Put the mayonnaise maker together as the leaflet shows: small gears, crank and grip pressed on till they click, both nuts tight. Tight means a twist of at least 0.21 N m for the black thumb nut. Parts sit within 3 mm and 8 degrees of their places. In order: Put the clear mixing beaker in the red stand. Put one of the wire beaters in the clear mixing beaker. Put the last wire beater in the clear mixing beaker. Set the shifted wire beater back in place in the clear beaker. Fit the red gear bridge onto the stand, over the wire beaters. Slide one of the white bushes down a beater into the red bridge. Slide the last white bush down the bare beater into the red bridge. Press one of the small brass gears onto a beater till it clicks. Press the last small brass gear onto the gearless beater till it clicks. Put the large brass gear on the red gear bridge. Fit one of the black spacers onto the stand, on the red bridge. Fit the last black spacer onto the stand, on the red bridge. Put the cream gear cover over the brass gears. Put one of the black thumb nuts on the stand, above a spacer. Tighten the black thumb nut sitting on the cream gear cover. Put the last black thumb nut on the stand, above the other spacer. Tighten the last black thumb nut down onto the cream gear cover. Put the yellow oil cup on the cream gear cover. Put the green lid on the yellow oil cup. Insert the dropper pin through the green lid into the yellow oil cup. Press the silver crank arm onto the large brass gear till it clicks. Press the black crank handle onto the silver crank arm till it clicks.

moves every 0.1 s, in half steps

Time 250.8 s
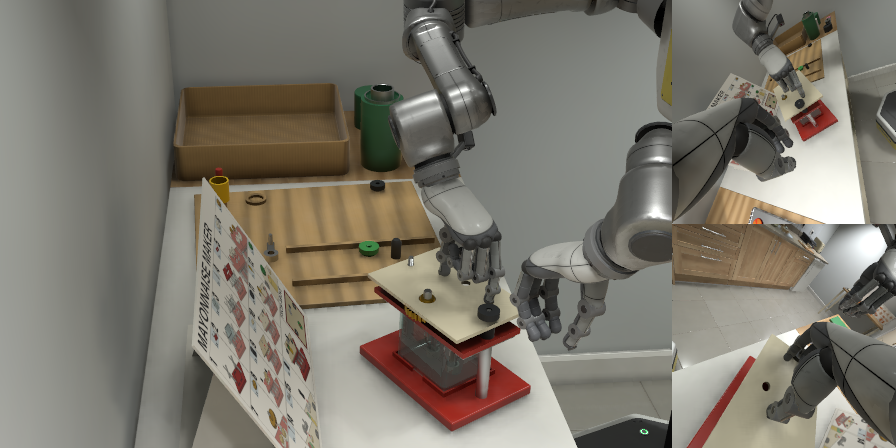C528 R546685549499600500557500418049t511505634i516595636m507547580r489544571e539621655 L564665491500600500560500420014t516465634i525434635m506434635r489434631e660633484

R539500469
R526498459
R505498460
R484496462
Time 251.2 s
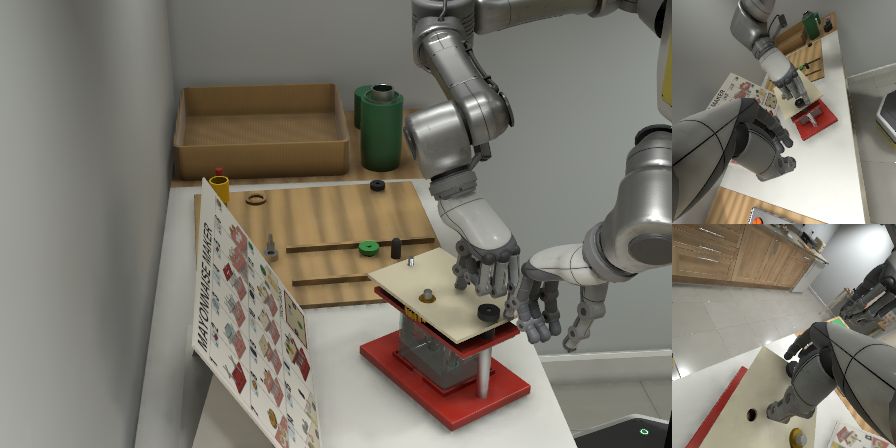C528 R550686540500600500557500418050t511505634i516597636m507547580r489544571e542621647 L564666490500600500560500420014t516465634i525434635m506434635r489434631e660633484

R479496475e519506460
R489498490e511502479
Re505498491
hold
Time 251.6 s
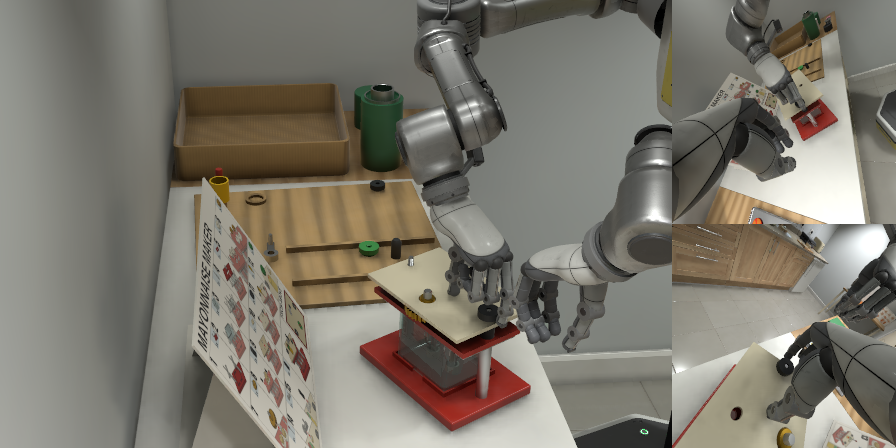C528 R547686537500600500557500418050t511505634i516597636m507547580r489544571e544622642 L564666490500600500560500420014t516465634i525434635m506434635r489434631e660633484

hold
hold
R485498508
R469500511
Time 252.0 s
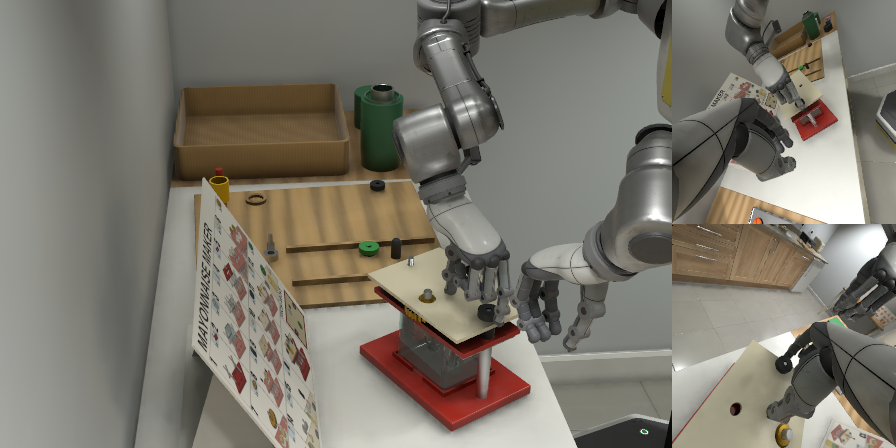C528 R545685538500600500557500418052t511505634i516600635m507547580r489544571e544621642 L564666490500600500560500420014t516465634i525434635m506434635r489434631e660633484

R468500515
R472498519i500495501
R479496527500500500500i500492501
R489498535i501489501
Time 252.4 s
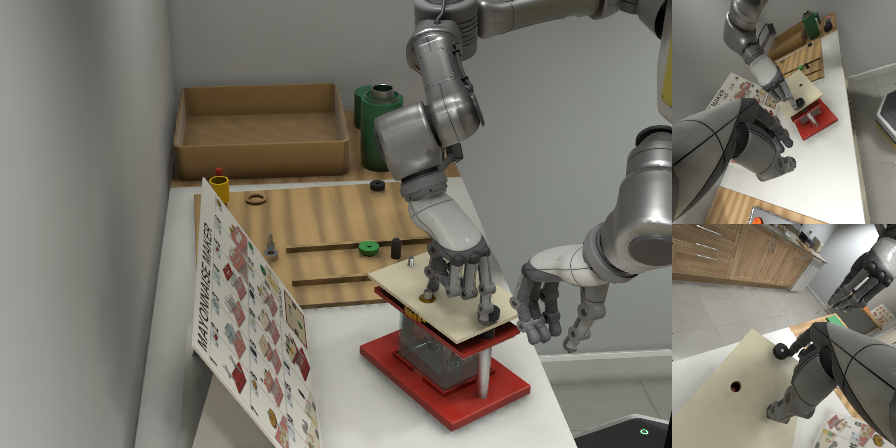C528 R540686540500600500557500418055t511505634i513607634m507547580r489544571e543622644 L564666490500600500560500420014t516465634i525434635m506434635r489434631e660633484

R503498538i502486502
R514498539i505482502
R530500534i506479503
R545500526i506481502
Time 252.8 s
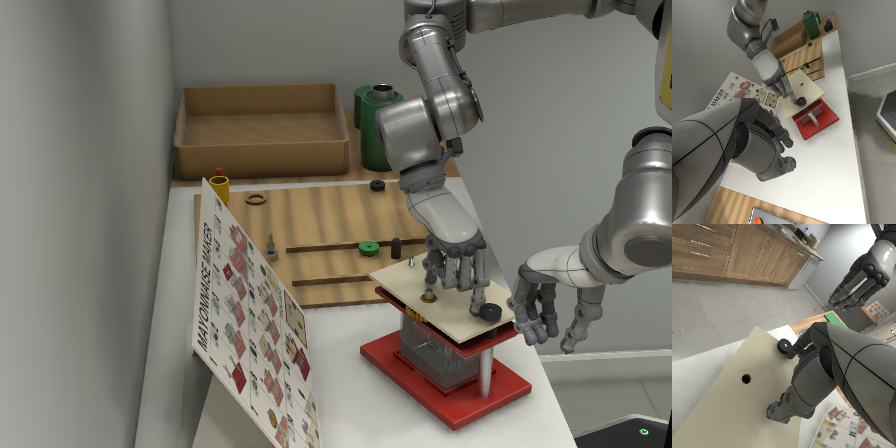C528 R541686545500600500554500416048t511505634i515592635m507547580r489544571e540621651 L563666490500600500560500420014t516465634i525434635m506434635r489434631e660633484

R560500518i507483502e501498498
R553496503i502498500
R534500477i499508500
R515504458i498511500
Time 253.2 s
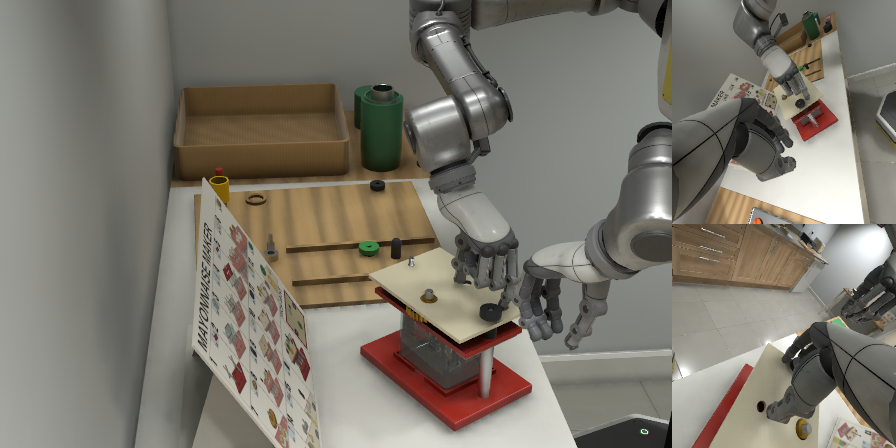C528 R551686543500600500557500418047t511505634i518591636m507547580r489544571e541621650 L564665491500600500560500420014t516465634i525434635m506434635r489434631e660633484

R492500455
R479496467i499504500
R485494485
R496496498
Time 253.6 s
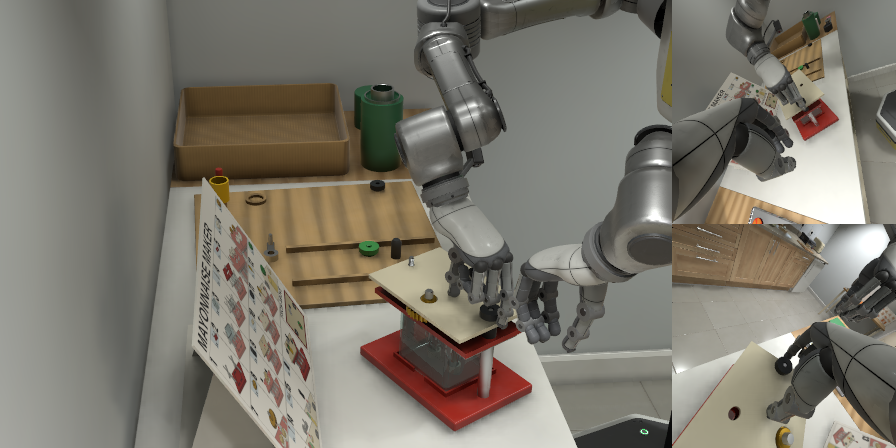C528 R547686537500600500557500418050t511505634i516597636m507547580r489544571e544622642 L564666490500600500560500420014t516465634i525434635m506434635r489434631e660633484

hold
hold
R488498510
R476496517
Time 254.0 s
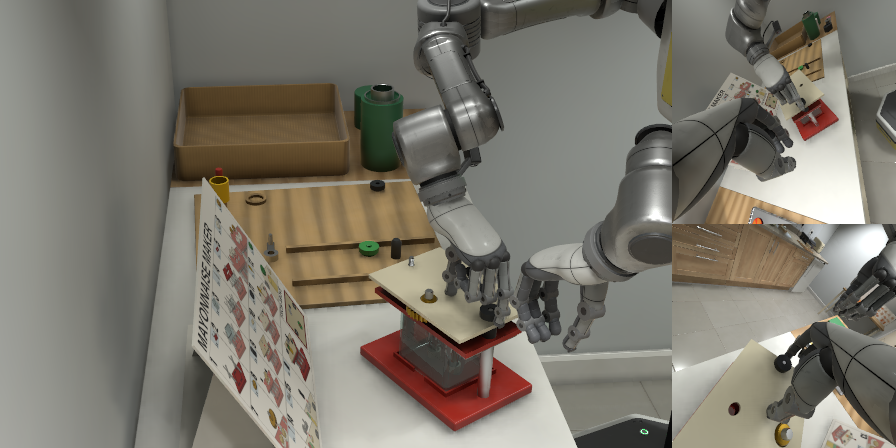C528 R546686537500600500557500418051t511505634i516597636m507547580r489544571e544622642 L564666490500600500560500420014t516465634i525434635m506434635r489434631e660633484

R471496521
R474498520i500496500
R480500526i500491500e496498507
R487500534i501487501
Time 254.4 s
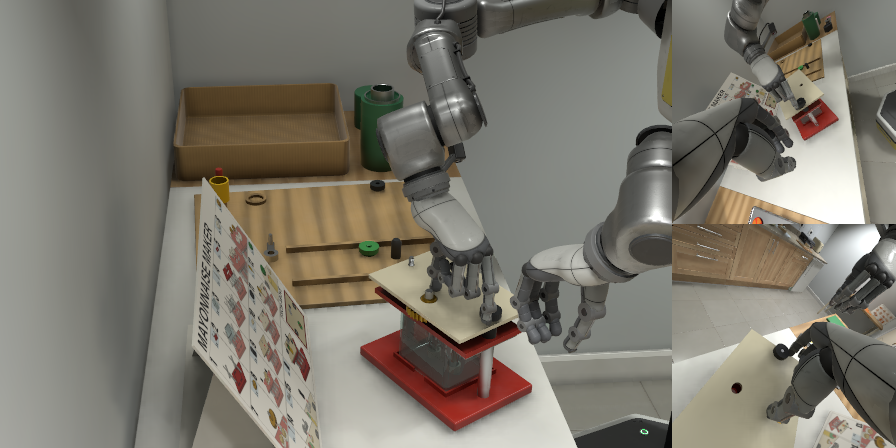C528 R541686541500600500557500418056t511505634i513608633m507547580r489544571e543622645 L564666490500600500560500420014t516465634i525434635m506434635r489434631e660633484

R500498538i502485502
R513498540i504480503
R526500536i506474504
R537500528i507468504
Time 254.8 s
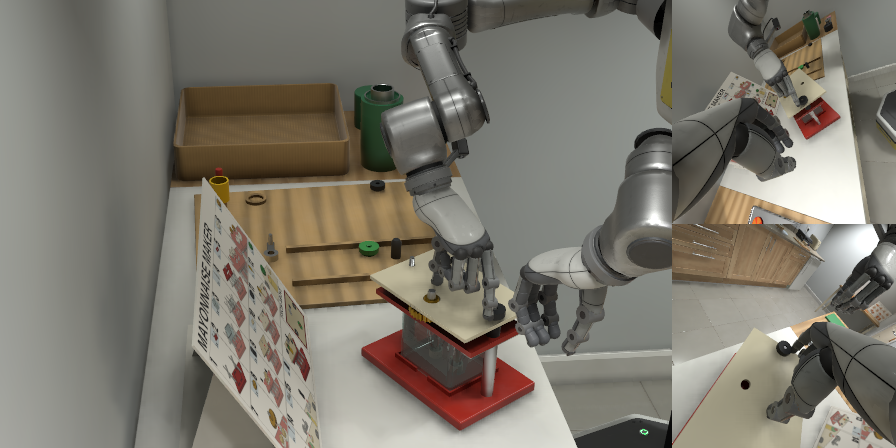C528 R543686544500600499554500416059t511505634i511614631m507547580r489544571e541621651 L563666489500600500560500420014t516465634i525434635m506434635r489434631e660633484

R540500519i508465504
R537500506i509462503
R539500494i509463502
R540502485i509465501
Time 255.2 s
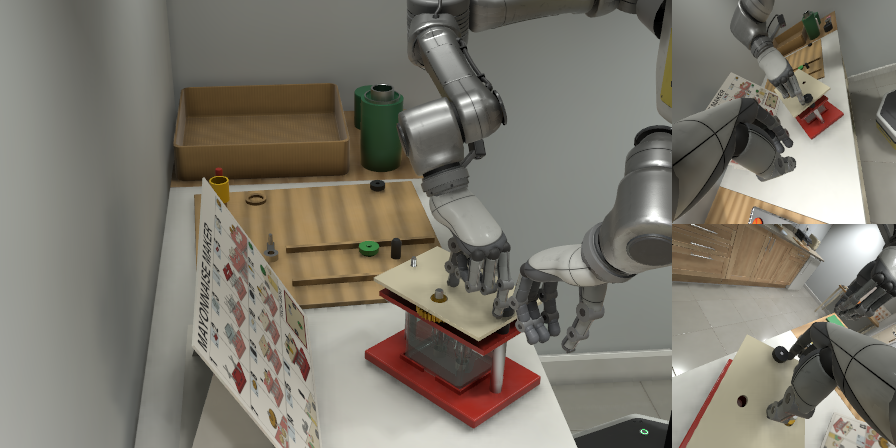C528 R548685541500600499554499416050t511505634i513595635m507547580r489544571e541621650 L563666490500600500560500420014t516465634i525434635m506434635r489434631e660633484

R522502480i508471499
R501502480i508478499
R496502491i506486499
Ri504493500
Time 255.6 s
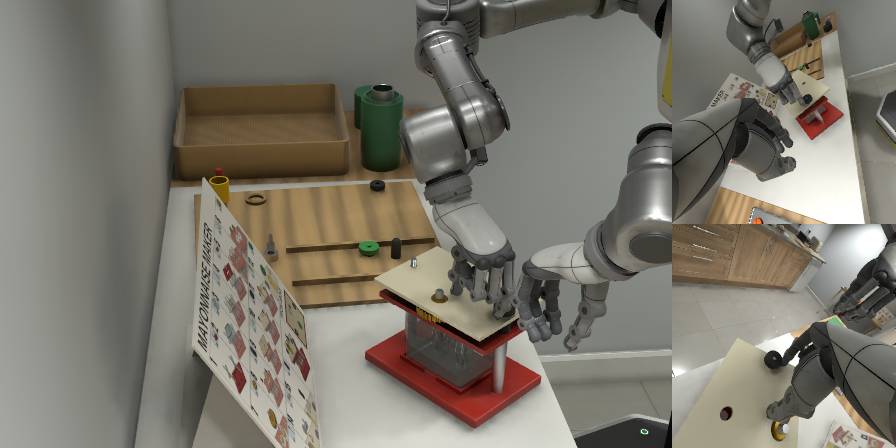C528 R548685537500600500556500417042t511505634i520580635m507547580r489544571e544622643 L564665490500600500560500420014t516465634i525434635m506434635r489434631e660633484

Ri503498500
Ri502501500
R508500506i498505498
R534500500500498500500t501503498i496505494e506498489
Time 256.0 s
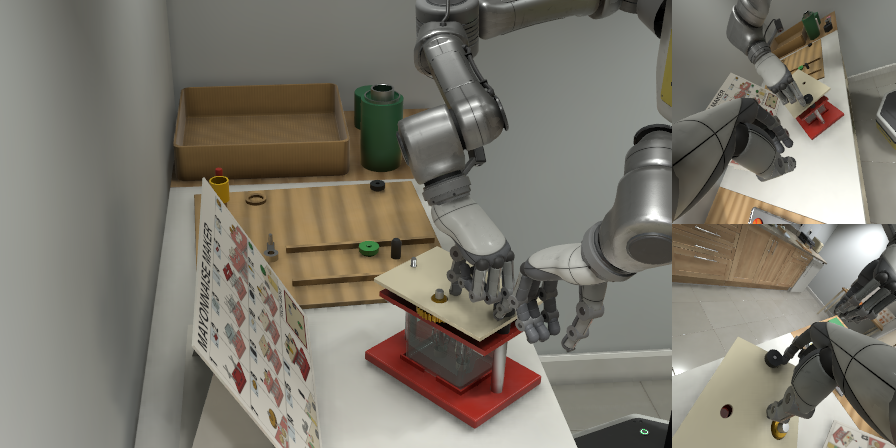C528 R548686537500600500556500417043t511505634i521583635m507547580r489544571e544622643 L563666490500600500560500420014t516465634i525434635m506434635r489434631e660633484

R557498494498496499500i496505494e506494489
R547496496t501504497i498505498
Rt502506495i499506502
R503500504t501505495
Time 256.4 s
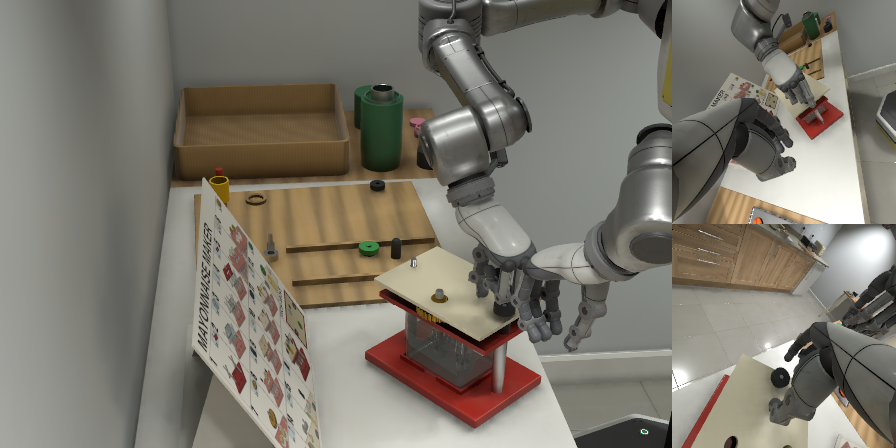C528 R556685536500600499558499418041t512511630i516590631m507547580r489544571e544621642 L564665490500600500560500420014t516465634i525434635m506434635r489434631e660633484

R500504504t501504495
R501506503t501504495
R504506502t501504496
R504506502t501503497
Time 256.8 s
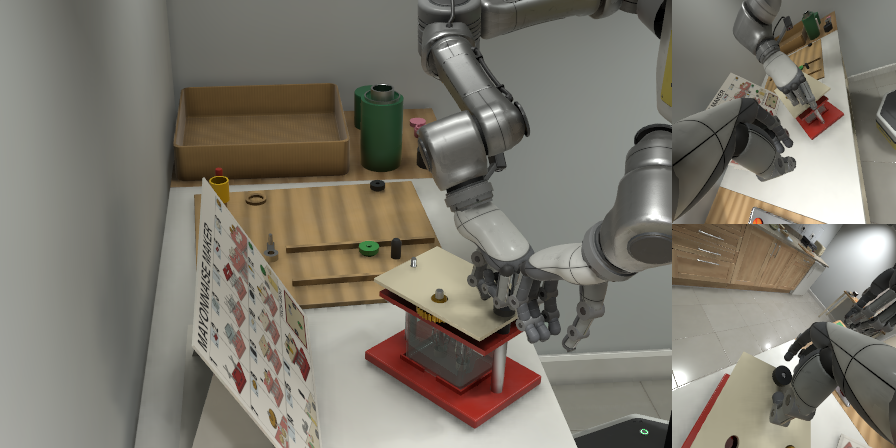C528 R556687536501600499558499418035t514518623i517592632m507547580r489544571e545622642 L564666490500600500560500420014t516465634i525434635m506434635r489434631e660633484

R503506504
R500506504t500501499
R500504504
hold
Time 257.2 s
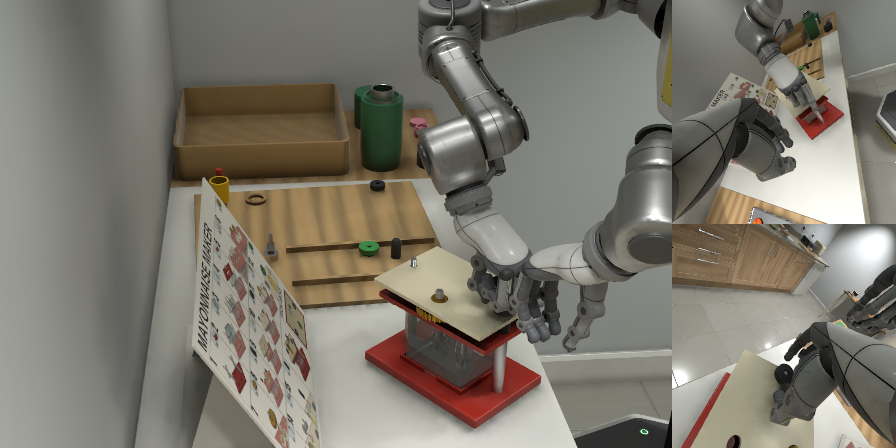C528 R556689536501600499558499418034t515519622i517592632m507547580r489544571e545623642 L564666490500600500560500420014t516465634i525434635m506434635r489434631e660633484

R503500504
hold
Rt499499504i500496500
Rt500505503i501488499m500500497r500500498
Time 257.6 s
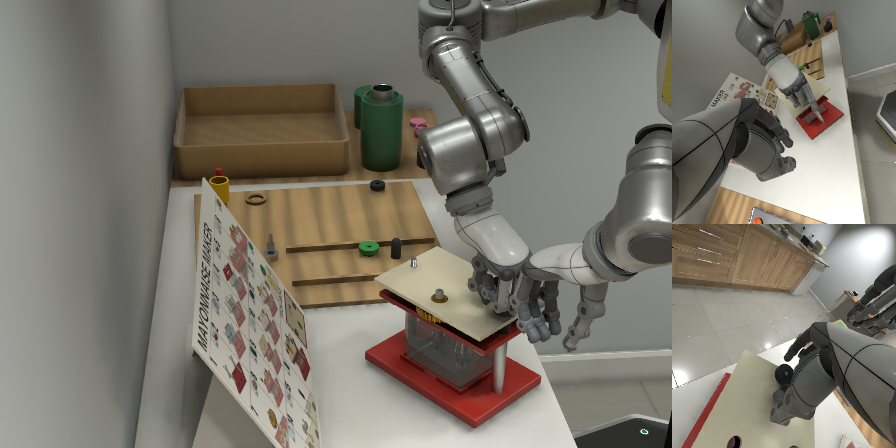C528 R556689536501600499558499418033t514519624i517590632m507547580r489544571e545623642 L564666490500600500560500420014t516465634i525434635m506434635r489434631e660633484

Rt500499501i500497497m499500500r500500501
Rt500500498i499499495m500500501r500500501
Ri499502495
Ri500498495
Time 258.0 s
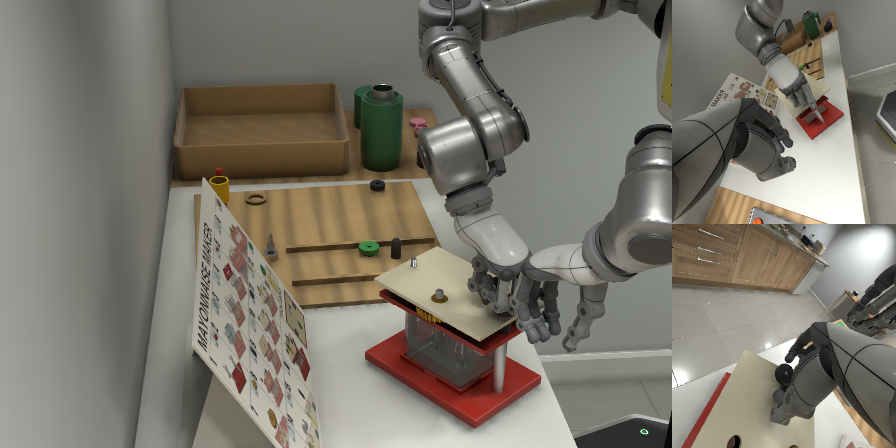C528 R556689536501600499558499418030t515519622i516585627m507547580r489544572e545623642 L564666490500600500560500420014t516465634i525434635m506434635r489434631e660633484

Ri500496496
Rt500501500i500495498
Rt500502500i500495499
Rt501503500i501496500
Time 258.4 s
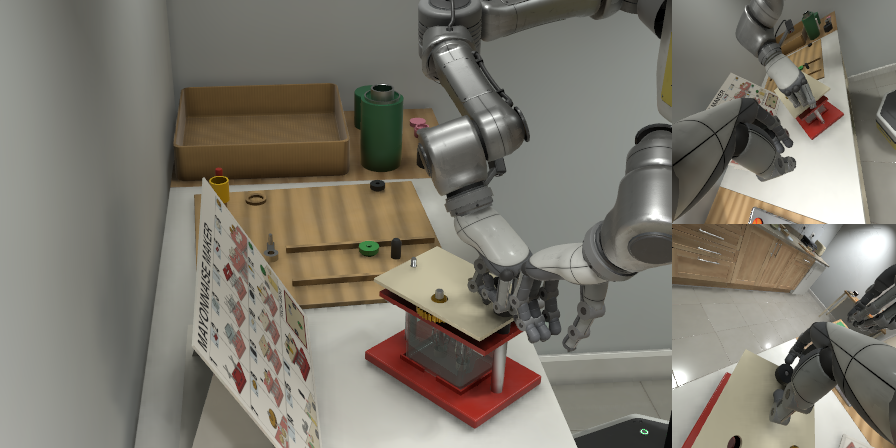C528 R556689536501600499558499418026t515520622i517579624m507547580r489544572e545623642 L564666490500600500560500420014t516465634i525434635m506434635r489434631e660633484

Ri501495500
Ri501495500
Rt500502500i500495500
Rt500504500i500495500
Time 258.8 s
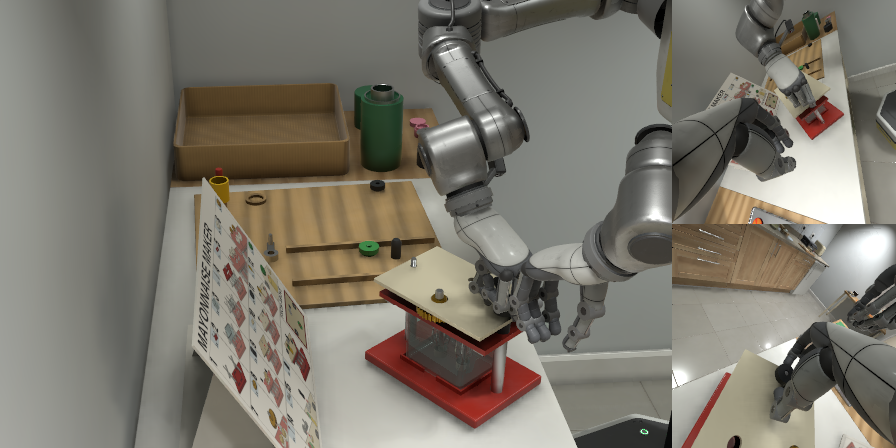C528 R556689536501600499558499418021t515523622i517574624m507547580r489544572e545623642 L564666490500600500560500420014t516465634i525434635m506434635r489434631e660633484

Rt501505500i500498500
Rt501505500i500500499
Rt501505500
Rt501505500
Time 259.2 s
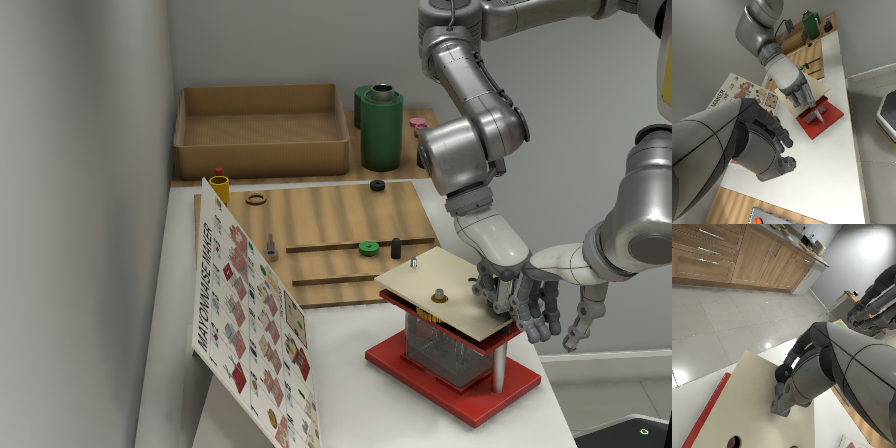C528 R556689536501600499558499418015t516529622i517574623m507547580r489544572e545623642 L564666490500600500560500420014t516465634i525434635m506434635r489434631e660633484

Rt501505500
Rt500501500
Rt500506498i501493498m500500498r500500498
Rt501512496i502486495m500500496r500500497
Rt501517494i503483493r500500497
R504496505t501516495m500500497r500500497
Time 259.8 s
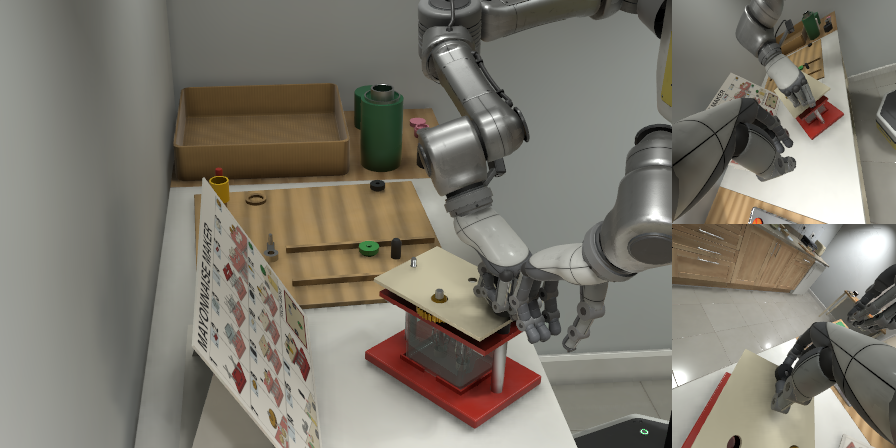C528 R556689536501600499558499418011t517532622i518572623m507547577r489544569e545623642 L564666490500600500560500420014t516465634i525434635m506434635r489434631e660633484

Rt501517495i503484494m500500497r500500497
Rt501517495m500500497r500500497
R503496504500502500500t501517494m500500497r500500497
R503496504500524500500t501517494i503483493m500500497r500501497
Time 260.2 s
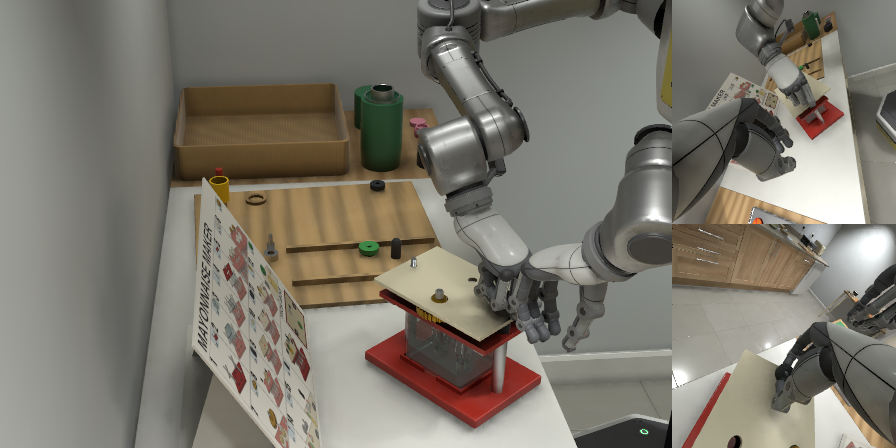C528 R556689536501600499557499418010t517533622i518572623m507547573r489544565e544623642 L564666490500600500560500420014t516465634i525434635m506434635r489434631e660633484

R503498504500550500500t501517494m500500497r500501497
R502498505499564502500t501517494m500500497r500501497
R502498505499568502500t501517494m500500497
R503498506498570499500t501517494m500501498r500501498
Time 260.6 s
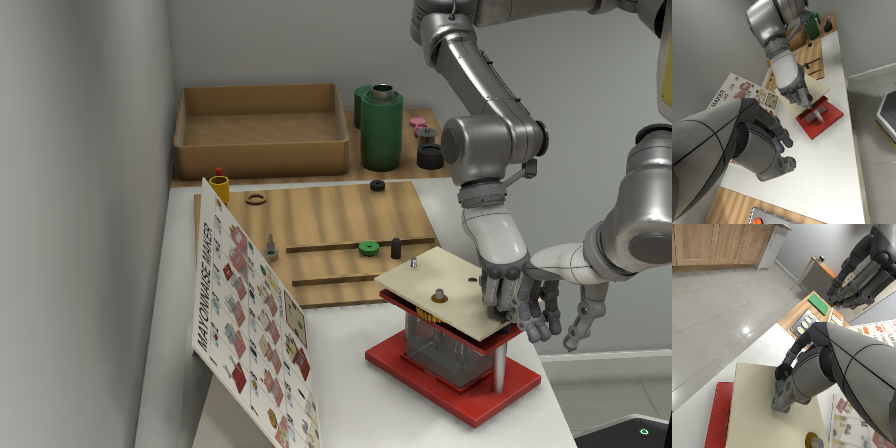C528 R556689536500600500520500402011t517532622i519572623m507547569r489545561e542617646 L564666490500600500560500420014t516465634i525434635m506434635r489434631e660633484

R503498504497572501500t501517494m500501498
R496498503497572501500t501516494r500501499
R494498503497570501500t501516495
R491498504499572502500t501515495
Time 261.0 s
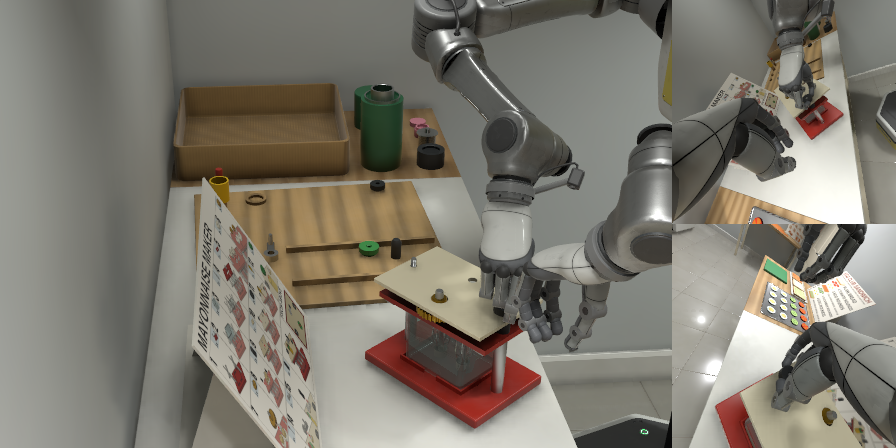C528 R558689536500600499471499404008t517535621i520570623m507548568r489546560e542624647 L564666490500600500560500420014t516465634i525434635m506434635r489434631e660633484

R487498507501572503500t501514496i501486494
R486496509501572503500t501514495
R485496512499572502500t501512496e525518457
R486498513499572502500t501513495e529510450
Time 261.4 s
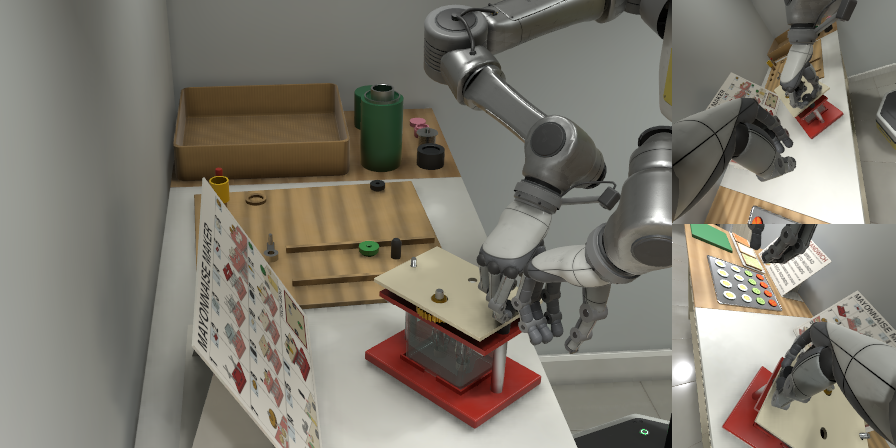C528 R558689535500600499429499430006t517536621i520568622m507548567r489546560e547630639 L564666490500600500560500420014t516465634i525434635m506434635r489434631e660633484

R487498516501574503500t501513495
R486498518503574504500t501513495
R487496520501574503500t500511496
R488496523501574503500t501514496i500487495e544504442
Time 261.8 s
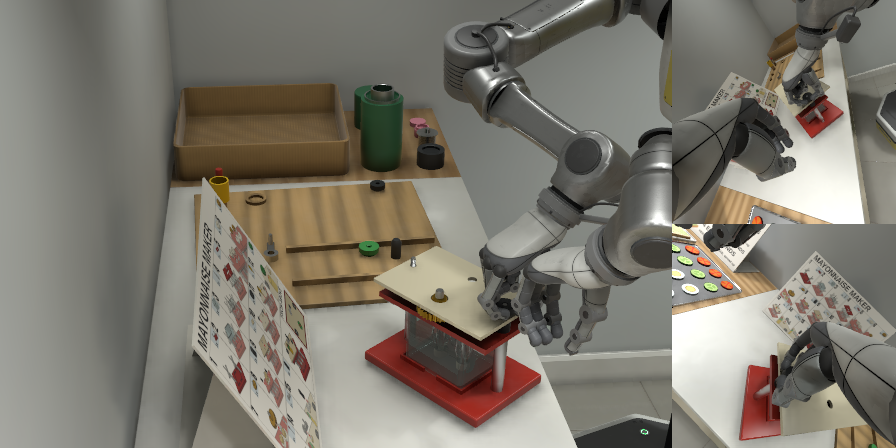C528 R558689534499600499404499473000t518540620i521563621m507548567r489546560e554633628 L564666489500600500560500420014t516465634i525434635m506434635r489434631e660633484

R488496523501572503500t501513496e541476443
R489494521501550503500t501514496i501491496e528472460
Rt501515496i501493497e512484481
Rt501514496i501493497
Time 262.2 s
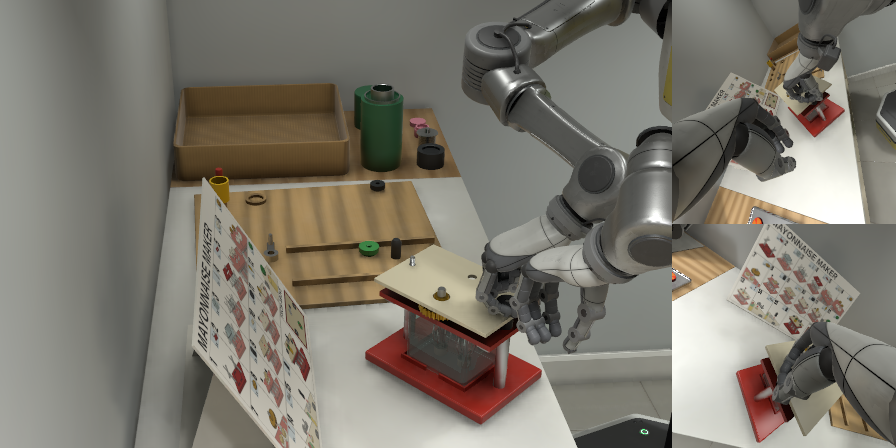C528 R557690534499600500400499507000t519543620i521556620m507548567r489546560e560629620 L564666490500600500560500420014t516465634i525434635m506434635r489434631e660633484

R491492518500504500500t501515495i501492496
Rt501516494i501491495
R501496507500500500500t502516494i502491495
Rt502516494
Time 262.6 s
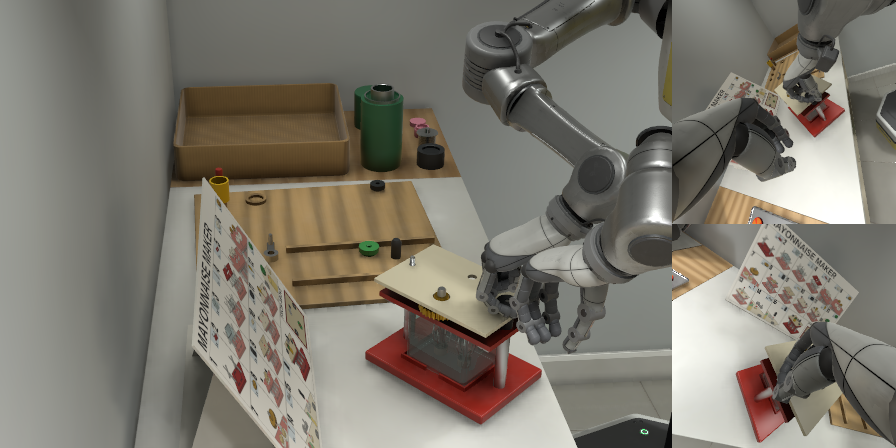C528 R557689534499600501400499508000t519544621i520556620m507548567r489546560e561629619 L564666490500600500560500420014t516465634i525434635m506434635r489434631e660633484

Rt501515494i502490495
Rt502515493
Rt501516493i500489494
R501498503t501516493
